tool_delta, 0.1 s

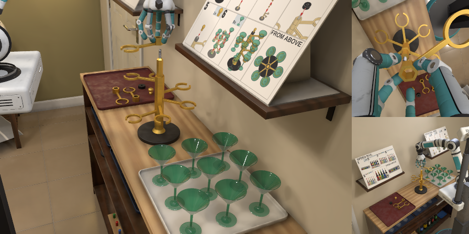R -52 337 1167, -5 99 -11, -61 6 79, 69, tips 0 -39 146, 21 -6 149, 26 36 146, -26 36 147, -20 -6 149. Base. Camera 1587, 2 49 87, 100 -4 0

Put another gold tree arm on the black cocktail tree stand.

R497493501500500497501t500500501i482501491m500500500r500500499l517501492 B500500500
